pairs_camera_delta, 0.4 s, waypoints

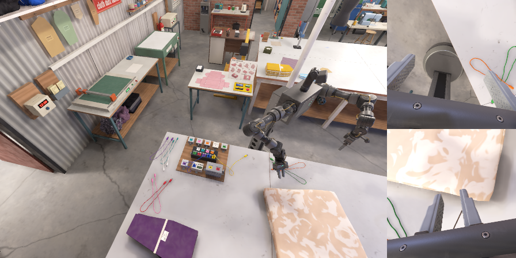R 714 383 1373, 22 94 25, -93 28 -24, 27. L 1271 139 1434, 1 66 75, -80 46 -39, 110. Base. Camera 2391, -1 -66 -75

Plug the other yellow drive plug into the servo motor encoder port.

R: position x=+0 y=+0 z=+0 rotation rx=-0.1 ry=+0.0 rz=+0.0 | L: position x=+0 y=-1 z=+0 rotation rx=-0.1 ry=+0.0 rz=+0.0 | base forward=+0 left=+0 turn_left=-12.2
